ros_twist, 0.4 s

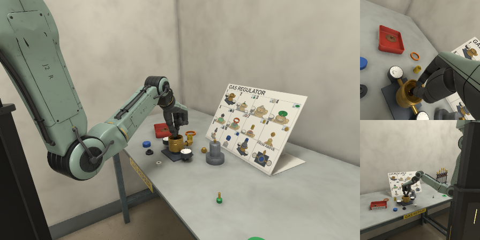R 319 462 904, 3 5 -100, 46 89 6, 0, tips 19 46 148, 22 67 150, 8 52 86, -13 48 76. Base. Camera 365 -385 1235, -3 95 -31, 100 1 -6

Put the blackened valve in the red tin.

twist: {linear: {x: -0.003, y: 0.010, z: 0.077}, angular: {x: 0.00, y: 0.00, z: 0.01}}
gripper: {position: 0.000}
thumb: {thumb_x: 0.000, thumb_y: 0.000, thumb_z: 0.000}
index: {index_x: 0.000, index_y: 0.000, index_z: 0.000}
middle: {middle_x: 0.000, middle_y: 0.000, middle_z: -0.010}
ring: {ring_x: 0.000, ring_y: 0.001, ring_z: -0.007}
cmd_vel: {linear: {x: 0.000, y: 0.000}, angular: {z: 0.000}}
